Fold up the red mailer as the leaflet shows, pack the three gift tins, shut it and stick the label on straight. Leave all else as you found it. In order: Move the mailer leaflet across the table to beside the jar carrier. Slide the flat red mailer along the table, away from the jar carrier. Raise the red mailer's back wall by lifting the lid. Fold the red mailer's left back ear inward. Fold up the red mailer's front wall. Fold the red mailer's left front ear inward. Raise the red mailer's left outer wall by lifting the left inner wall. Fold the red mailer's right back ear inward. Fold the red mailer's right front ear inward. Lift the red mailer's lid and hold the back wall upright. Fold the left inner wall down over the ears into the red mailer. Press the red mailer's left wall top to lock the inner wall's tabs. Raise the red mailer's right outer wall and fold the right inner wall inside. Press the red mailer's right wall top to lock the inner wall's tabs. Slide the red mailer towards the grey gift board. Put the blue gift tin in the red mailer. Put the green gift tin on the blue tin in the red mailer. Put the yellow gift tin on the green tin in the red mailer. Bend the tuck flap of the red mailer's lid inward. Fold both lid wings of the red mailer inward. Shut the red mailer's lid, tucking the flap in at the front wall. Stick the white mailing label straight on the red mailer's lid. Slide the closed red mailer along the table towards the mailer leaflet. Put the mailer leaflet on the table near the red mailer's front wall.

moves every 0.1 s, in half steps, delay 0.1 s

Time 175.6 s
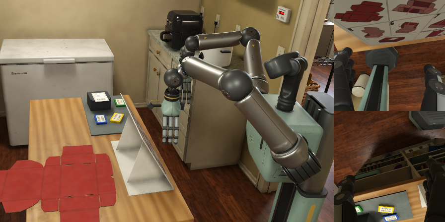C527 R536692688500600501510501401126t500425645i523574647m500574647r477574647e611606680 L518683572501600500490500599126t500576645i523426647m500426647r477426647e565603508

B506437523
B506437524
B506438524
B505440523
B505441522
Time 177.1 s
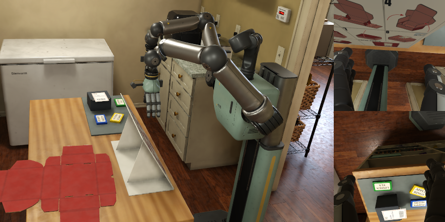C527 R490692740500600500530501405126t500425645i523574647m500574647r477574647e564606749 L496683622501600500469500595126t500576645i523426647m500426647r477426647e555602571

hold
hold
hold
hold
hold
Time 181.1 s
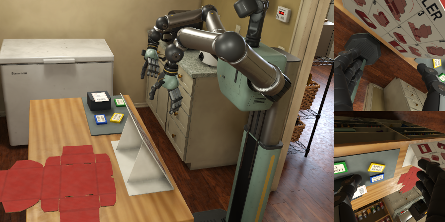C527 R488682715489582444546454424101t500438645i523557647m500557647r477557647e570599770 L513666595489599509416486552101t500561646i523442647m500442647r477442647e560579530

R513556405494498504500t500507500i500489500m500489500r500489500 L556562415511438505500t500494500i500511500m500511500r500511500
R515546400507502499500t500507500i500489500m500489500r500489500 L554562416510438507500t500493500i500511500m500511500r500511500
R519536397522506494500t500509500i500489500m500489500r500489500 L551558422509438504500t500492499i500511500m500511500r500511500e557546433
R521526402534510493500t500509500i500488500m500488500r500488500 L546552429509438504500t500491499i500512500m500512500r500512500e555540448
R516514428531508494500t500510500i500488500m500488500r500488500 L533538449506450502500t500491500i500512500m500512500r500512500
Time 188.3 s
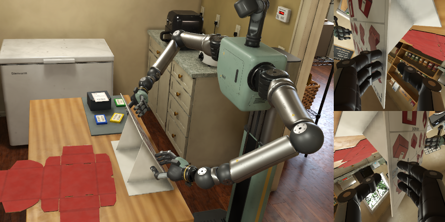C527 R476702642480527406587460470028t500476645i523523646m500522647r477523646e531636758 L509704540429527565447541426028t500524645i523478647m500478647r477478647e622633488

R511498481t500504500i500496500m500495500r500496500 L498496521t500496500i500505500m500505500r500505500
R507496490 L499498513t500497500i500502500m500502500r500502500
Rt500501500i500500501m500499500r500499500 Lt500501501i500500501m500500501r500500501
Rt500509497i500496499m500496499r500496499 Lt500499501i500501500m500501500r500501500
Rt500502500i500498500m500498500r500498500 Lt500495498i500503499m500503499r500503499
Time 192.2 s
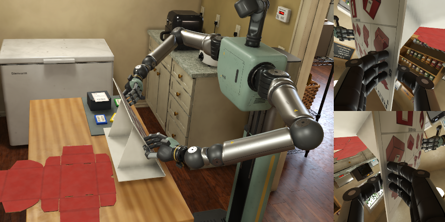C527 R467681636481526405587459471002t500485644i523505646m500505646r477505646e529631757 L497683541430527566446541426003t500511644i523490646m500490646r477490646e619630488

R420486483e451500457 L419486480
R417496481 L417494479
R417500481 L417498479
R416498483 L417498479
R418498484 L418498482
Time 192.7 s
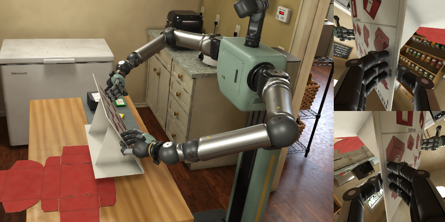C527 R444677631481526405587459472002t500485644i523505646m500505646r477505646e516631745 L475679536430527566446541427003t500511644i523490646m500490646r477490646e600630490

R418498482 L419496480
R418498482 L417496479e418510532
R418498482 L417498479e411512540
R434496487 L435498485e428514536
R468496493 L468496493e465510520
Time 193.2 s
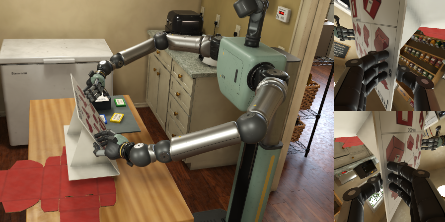C527 R421677626482526405587459472002t500485644i523505646m500505646r477505646e504634728 L451679530430527567446541427003t500511644i523490646m500490646r477491646e578633498

R496494500 Le491502507
L508494501
hold
R502500501502504501500 L502500501497494501500
Rt500519491i500493497m500488494
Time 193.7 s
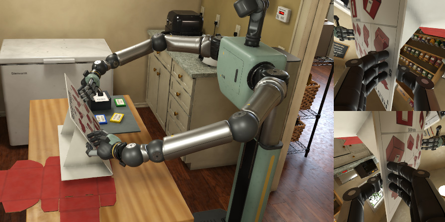C527 R417677625481526405587459471002t500485644i523505645m500505646r477505646e503634724 L447678529430526566446541426003t500511644i523490646m500490646r477491646e574634500

B500497500
R504496502 L503496499 B501490500
B502481500
B502473500
B503466500
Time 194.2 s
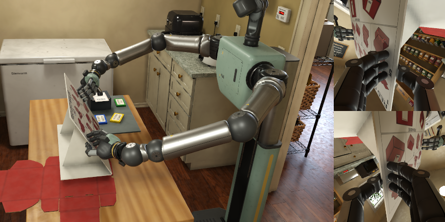C527 R416677627480527406587460471002t500485644i523505645m500505646r477505646e501634728 L446679532429526565447541426003t500511644i523490646m500490646r477491646e573634503

B503459500
B504453501
B504447501
Li500510497m500511495 B505442501
B505439500
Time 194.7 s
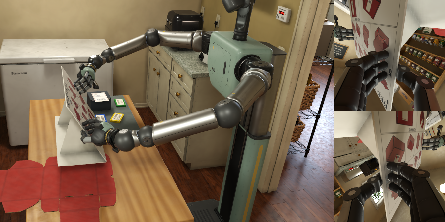C527 R406677649481526406587460471002t500485644i523505645m500505646r477505646e492635749 L437679554429526565447541426003t500511644i523490646m500490646r477491646e564634525

B505436500
B505432500
B506430501
B506429501
B506430501
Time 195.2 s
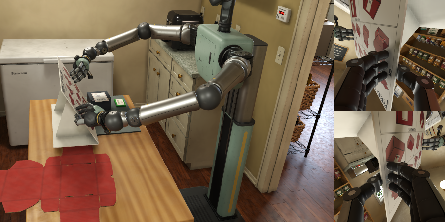C527 R392677682481526405587460471002t500485644i523505645m500505646r477505646e478634782 L423679587429527565447541426003t500512644i523490646m500490646r477491646e551634558

B506431500
B506432500
B505436501
B505440501
B504443500
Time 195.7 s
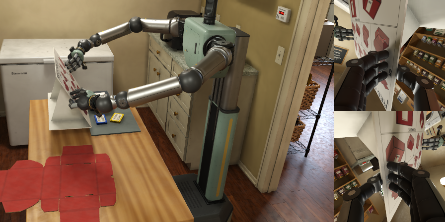C527 R377677717481526405587459471002t500485644i523505645m500505646r477505646e463634816 L408679622429527565447541425003t500512644i523490646m500490646r477491646e537634592

B504449500
B504455500
B503461500
Ri500494498m500487494r500492497 B502468501
B502475501
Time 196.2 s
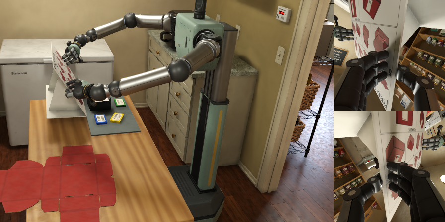C527 R367677742481526405587459472002t500485644i523505645m500505646r477505646e453634841 L398679647429527565447540425003t500512644i523490646m500490646r477491646e526634617

B502484500
B501492500
hold
hold
hold
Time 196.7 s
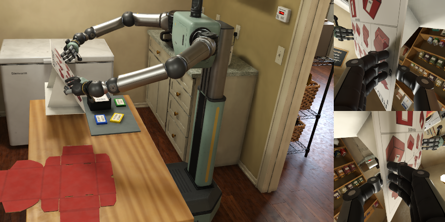C527 R364677749481526405587459472002t500485644i523505646m500505646r477505646e449634848 L395679653429527565447541425003t500512644i523490646m500490646r477491646e523634624

hold
hold
R502536501t500522488i500493497m500485492r500490495 L502534501t500479489i500511495m500513494r500512495
R504572495t500524487i500491497m500484492r500489495 L503572497t500477487i500512494m500514493r500513494
R505592493t500525486i500491496 L505594493i500512495
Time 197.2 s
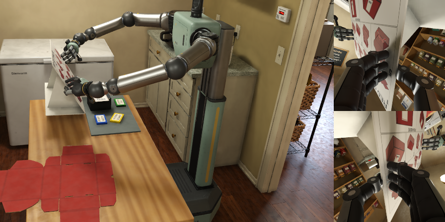C527 R364680748481526405587460472002t500485644i523505646m500505646r477505646e449636847 L395681653429527565447540425003t500511644i523490646m500490646r477491646e523635625

R502582494 L503584493
R503566497m500484491 L505566498
R504540502 L504540502
R506522502 L504522502
R504512502500502500500t500519491i500494498m500488494r500492497 L502514501500500500500t500482491i500509496m500511495r500510496
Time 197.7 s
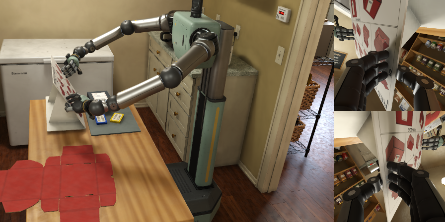C527 R364700747482526405587459472001t500485644i523505646m500504646r477505646e449647841 L396702652429526565447541425003t500511644i523491646m500491646r477491646e519647630

R502504501t500507497i500498499m500496498r500497499 Lt500494498i500503499m500504499r500503499
R500502500t500499500i500501500m500501500r500501500 L502502501498496499500t500501500i500499500m500499500r500499500
R502500501502502501500
Rt500499500i500501500m500501500r500501500 Lt500501500i500499500m500499500r500499500
Rt500499500i500501500m500501500r500501500 Li500499500m500499500r500498500
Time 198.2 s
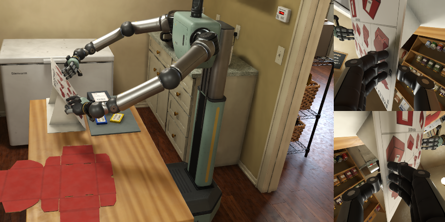C527 R364702747482526405587459472005t500483645i523506646m500506646r477506646e449649839 L396703652429526565447541426006t500513645i523489646m500489646r477490646e518649631

Rt500498500i500503500m500503500r500504500 Lt500502499i500497500m500497500r500496500
Rt500493500i500510500m500510500r500511500 Lt500507500i500492500m500491500r500492500
Rt500491500i500515500m500514500r500514500 Lt500510500i500490500m500490500r500492500
Rt500494500i500511501m500511501r500511501 Lt500506500i500494500m500494500
Rt500498500 Lt500503500
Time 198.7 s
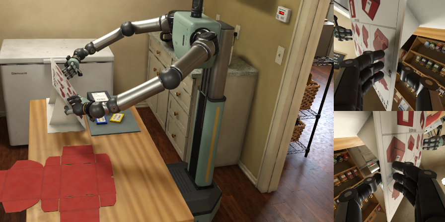C527 R364702747482527405587459472022t500476645i523517646m500516646r477516646e449649840 L396704652428527564448541425021t500520645i523481646m500481646r477482646e518649631

Rt500501500r500502500
Rt500502500
Rt500503500
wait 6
R503498499 L504496502
hold
R504496500
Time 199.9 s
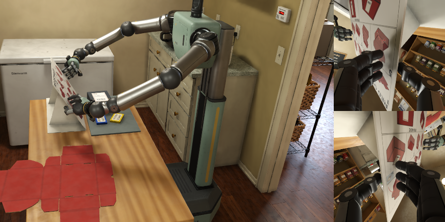C527 R364702747482527405587459472024t500478645i523520647m500520647r477520646e449649839 L396704652428527565448541425024t500522644i523480646m500480646r477480646e518649631

hold
hold
R497498547503502499500t500501500i500498500m500498500r500499500 L526496461499500497500t500499500i500501500m500501500
R495496587506502496500t500505500i500495500m500495500r500495500 L552494426497498492500t500496500i500504500m500505500r500504500
R522492586514506493500t500508500i500495500r500492500 L571490446493492486500t500492500i500508500m500508500r500507500
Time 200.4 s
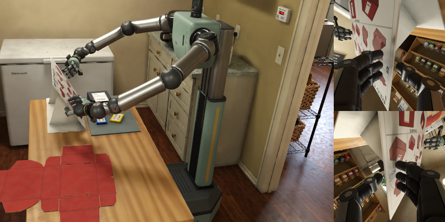C527 R363702753481528406586459470022t500479645i523519647m500519647r477520646e449648842 L399704646429528564449541425023t500521644i523480646m500481646r477480646e520648630

R557490555522510490500t500505500i500494500m500495500r500496500 L580488491490490478500t500498500i500500501m500499500r500500501
R578488547526512485500t500505500i500494500m500495500r500495500e531428579 L591486511488488473500t500493498i500503499m500503499r500503499e575420454
R590488548531514483500t500501500i500499500m500499500r500499500 L601484518486486468500t500499500i500501500m500502500r500501500
R598490549535516480500t500508497i500496498m500496498r500495499 L610486524483484464500t500497501i500505500m500504500r500504500
R606492548537514479500t500502500i500498500m500498500r500499500 L614486528482484462500t500498502m500504501
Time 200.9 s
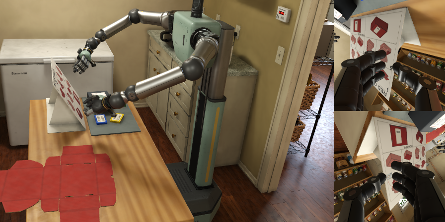C527 R381700769475551418577458451010t500485645i523512647m500513647r477513646e458632863 L422701644431551551468542415011t500515644i523485646m500486646r477485646e541631617

R607492544540514478500t500504499i500497500m500498500r500498500 L615488532483484460500t500497500i500504500m500504500r500504500
R609494534543518477500t500511495i500494498m500494498r500494498 L607492544482482455500t500493497i500504499m500503499r500503499
R610498522545520476500t500500501i500499500m500499500r500499500 L598496556479482452500t500499500i500501500m500501500r500500501e504462502
R612502514547520472500t500503499i500498499m500498499r500498499e482460481 L595500563478480451500r500499500e470454509
R611504511550520471500t500494503i500503501m500502501r500502501e462452457 L592502564478480449500t500494498i500503499m500503499r500503499
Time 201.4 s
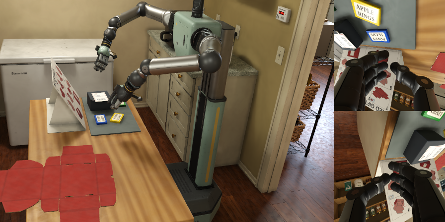C527 R411700779478582447557467425000t500492643i523508646m500509646r477508645e469622876 L452700655451582529499532405003t500511644i523490646m500490646r477488646e558620614

R611502511550522471500t500496502i500502501m500501501 L591502566478480449500t500501500i500500501m500500501r500501500
R613502510551522472500 L591502566477478448500i500499500m500499500
R614502508551522474500e433448399 L593502567477478448500t500503502i500499501m500499501r500500501e379442548
R601504509545520476500e443440395 L581502559479480454500t500501501
R557502505526512485500e468462434 L547500533488488473500
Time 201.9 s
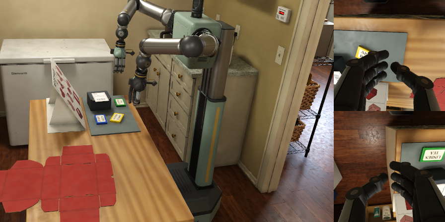C527 R441701783494599492535494407004t500488645i523510647m500510647r477510646e457610860 L478701671490600503528505404004t500512645i523490647m500490647r477489647e538606620

R520500500e489486471 L516500513
hold
hold
hold
hold
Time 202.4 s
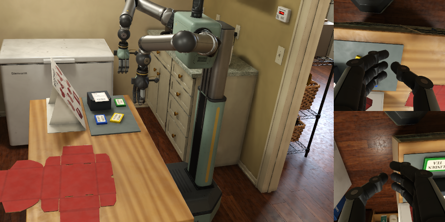C527 R445702783498600499532500405004t500488645i523510647m500510647r477510646e453604851 L482701674498600499531500405004t500512645i523490647m500490647r477490647e529603624

R501500498 L498500504
R501500498 L498500504
hold
L502500501
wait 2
B500503500
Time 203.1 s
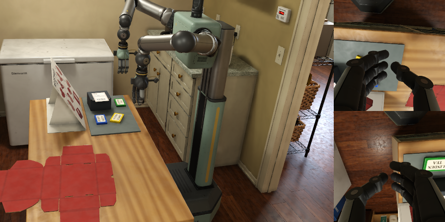C527 R445702783498600499532500405004t500488645i523510647m500510647r477510646e453604851 L481702674498600499531500405004t500512645i523490647m500490647r477490647e529603624

B500508500
B500515500
R504498495 B500522500
B499530500
B499536500
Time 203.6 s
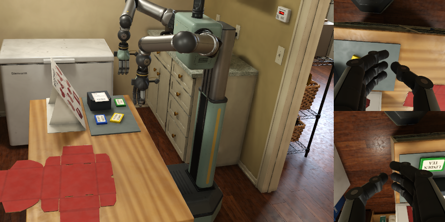C527 R447702778498600499532499405004t500488645i523510647m500510647r477510646e455605845 L483702669498600499531500405004t500512645i523490647m500490647r477490647e531603618

B499543500
B499548500
B499553500
B499557501
B499561501
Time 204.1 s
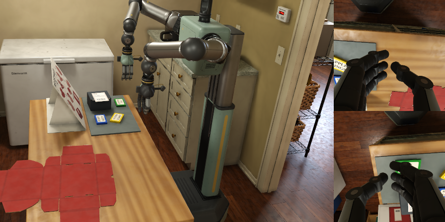C527 R455702755498600499532500405004t500488645i523510647m500510647r477510646e463605823 L491702646498600499531500405004t500512645i523490647m500490647r477490647e539603596

B499564500
B499567500
B499569500
B499571500
B499572500
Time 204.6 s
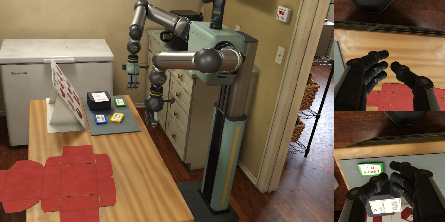C527 R467702721498600499532500405004t500488645i523510647m500510647r477510646e475605789 L503702612498600499531500405004t500512645i523490647m500490647r477490647e551603562

B498571501
B498570501
B499568500
B499566500
B499563500
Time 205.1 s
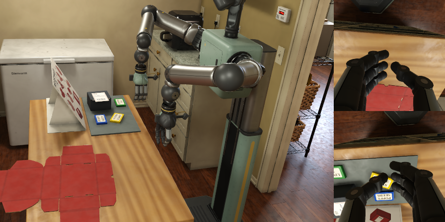C527 R480702684498600499532500405004t500488645i523510647m500510647r477510646e488605752 L517702575498600500532500405004t500512645i523490647m500490647r477490647e564603525

B499559500
B499555500
B499551500
B499546500
B500539500
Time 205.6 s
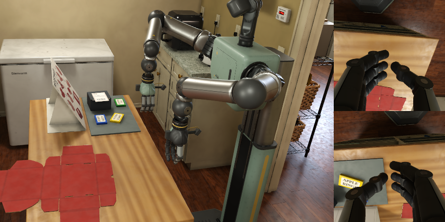C527 R491702654498600499532500405004t500488645i523510647m500510647r477510646e498605722 L527702545498600500532500405004t500512645i523490647m500490647r477490647e575603495

B500533501
B500526500
B499519500
B499512500
hold
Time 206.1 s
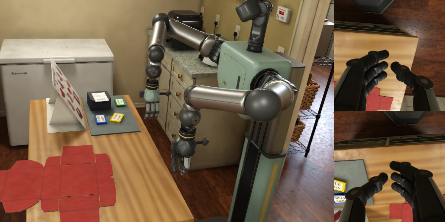C527 R496702637498600499532500405004t500488645i523510647m500510647r477510646e504605706 L533702529498600500532500405004t500512645i523490647m500490647r477490647e580603480

hold
hold
hold
hold
hold
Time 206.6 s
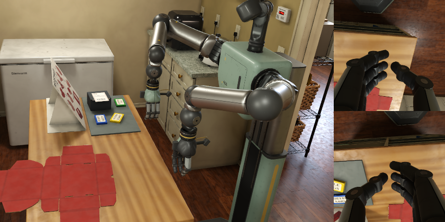C527 R496702637498600499532500405004t500488645i523510647m500510647r477510646e504605705 L533702529498600499532500405004t500512645i523490647m500490647r477490647e581603479

hold
hold
hold
R463510469494500508500 L452510501499502513500
R428522436489500515500 L400522500499504523500
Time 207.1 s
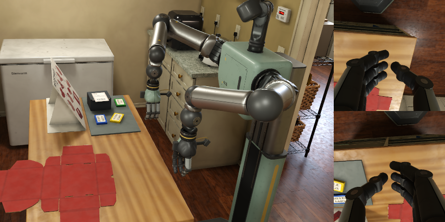C527 R497702637498600499532500405004t500488645i523510647m500510647r477510646e504605705 L533702529498600499532500405004t500512645i523490647m500490647r477490647e581603479

R413528423488502519500 L381528498500506526500e454520521
R410528422487502520500 L376528499499506528500e456520520
R413526423487500520500 L382526501498504530500e459526519
R415524424487500520500 L384524502498506530500e462532518
R415524424487502520500 L382524501498506530500e460532522
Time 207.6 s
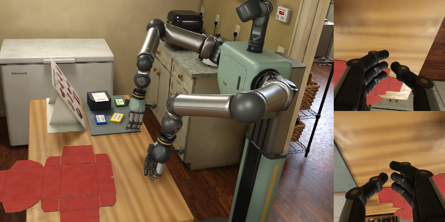C527 R473709618482598489532495405004t500488645i523510647m500510647r477510646e498610692 L502709528475597499527506404004t500512645i523490647m500490647r477490647e570609483

R413526423487502520500 L381526498497506531500e458532526
R412526422485500520500 L381528498497506531500
R411526424484500521500e487534440 L380528500498504530500
R411526424486502522500e491532435 L380526500500504530500
R412526422487502520500 L380526500500506530500
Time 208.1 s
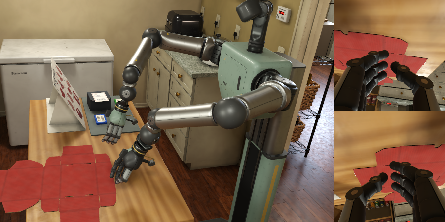C527 R449717597466591478532490406004t500488645i523510647m500510647r477510646e493617676 L469717528451587499520510402004t500512645i523490647m500490647r477490647e559618490

R415526424487500520500 L383528499498506530500
R419524430487500520500 L391524501499506528500e455552553
R451514457 L432514501498504519500e471532537
R485502485496500505500 Le489518515
hold
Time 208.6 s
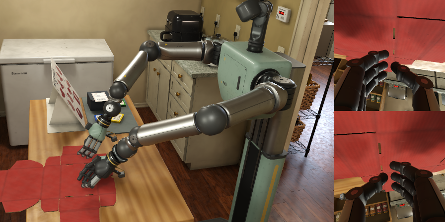C527 R427723579452583471533486407004t500488645i523510647m500510647r477510646e493628660 L440724528433574501512513402004t500512645i523490647m500490647r477490647e549630501

L506494502
hold
hold
R501502503
R500500504
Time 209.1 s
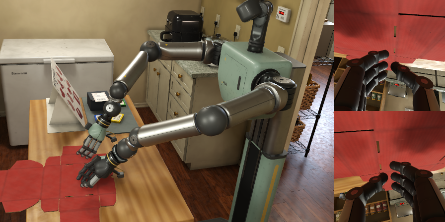C527 R427723579451582470533485407004t500488645i523510647m500510647r477510646e493628660 L440723528432573501512513402004t500512645i523490647m500490647r477490647e549631500

hold
hold
hold
hold
R486528503 L489528500
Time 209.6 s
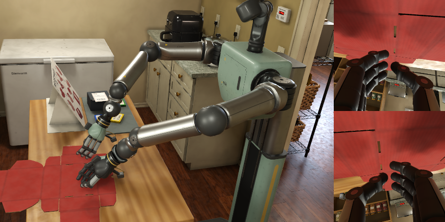C527 R427723579451582470533485407004t500488645i523510647m500510647r477510646e493628660 L440723528432573501512513402004t500512645i523490647m500490647r477490647e549631500

R474554504499502502500 L478552499
R481552505 L485552500
R493530501 L496528500500500500500
R504510502 L504510502
R507506503 L509508500i500499500
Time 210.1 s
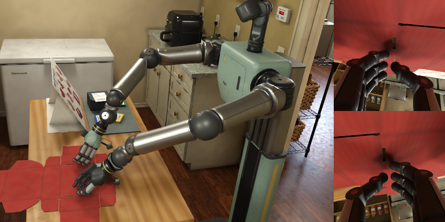C527 R422732580450581470533485407004t500488645i523509646m500510647r477510646e493635657 L436732528432573501512513402004t500512645i523490647m500490647r477490647e547638505

R518506508501498498500e499496502 L525508507500498496500
R535506515502496496500i500501501 L544510515501496492500
R550506522503494497500 L557508520502496490500e512488483
R558506523503494497500 L566508524502496490500i500498501e512486483
R561506524502494494500i500501501 L572508525502494490500i500497502e512492483
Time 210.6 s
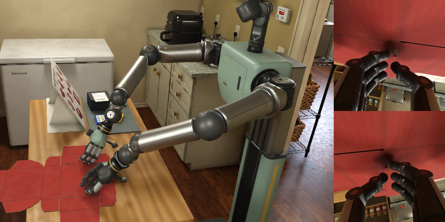C527 R430732582452582469535485407004t500488645i523510646m500510647r477510646e493633661 L444732531435576500516514402004t500512645i523491645m500490647r477490647e548636502

R565506526502494494500 L574508526503494488500e515494480
R567506527502494494500i500501501 L576508526501496487500e515492480
R568504525502496494500 L576506526501498487500e513494484
R569504526502496494500 L576508526503498488500e513496486
R569504526504496495500 L575508524503498488500e513496486
